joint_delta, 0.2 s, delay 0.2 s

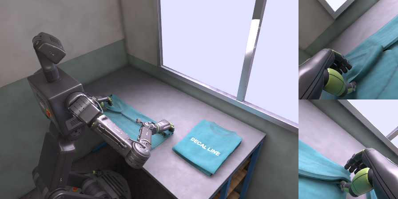R joints 21 64 -58 111 -9 -42 83, 470 -302 37, 33 0 -94, 94 0 33, 30, tips 15 24 124, 21 70 126, 4 69 125, -13 70 122, -28 72 109. L joints 17 55 -71 129 -24 -70 86, 365 188 35, 31 1 -95, -95 1 -31, 30, tips 15 -24 124, 21 -69 125, 4 -69 125, -12 -70 122, -27 -72 110. Torso joints 461. Base. Camera -240 -1030 1061, 51 62 -60, 73 -68 -7

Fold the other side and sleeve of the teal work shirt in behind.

R503503500503506499497505t500498500i500502500m500503500r500503500l500502500 L501502502506504497497506t500502500i500497500m500497500r500497500l500497500 B500500500
